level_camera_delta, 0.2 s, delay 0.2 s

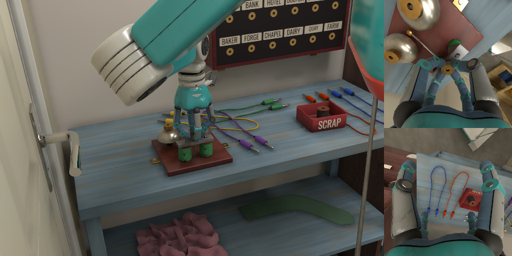R 511 343 961, 0 100 0, -98 0 22, 126, tips 0 -73 123, 72 0 123, 0 72 123, -72 0 123. L -18 446 841, 0 100 -1, 98 0 21, 16, tips 0 14 122, 14 0 122, 0 -15 122, -15 0 122. Base. Camera 1324, -2 45 89, 100 5 0

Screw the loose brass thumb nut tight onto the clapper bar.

R500500500 L500500499500520499485t500473480i462500467m500537469r537500467 B500500500
